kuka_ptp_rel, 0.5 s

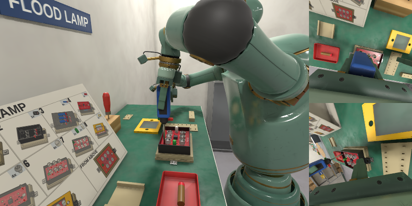R joints 80 41 -64 124 -115 79 -126, 444 -24 883, 0 67 -74, -1 -74 -67, 0. L joints 135 48 -95 129 139 -108 114, 437 175 978, 18 -1 -98, -1 -100 1, 42. Torso joints 181. Base. Camera 364 729 1137, 17 -95 -27, -99 -17 -3

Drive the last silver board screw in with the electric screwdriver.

R: GRIP(0.1)
L: PTP_REL {A1 -0.23, A2 -0.01, A3 -0.05, A4 0.11, A5 -0.33, A6 0.15, A7 0.04}
L: GRIP(31.8)
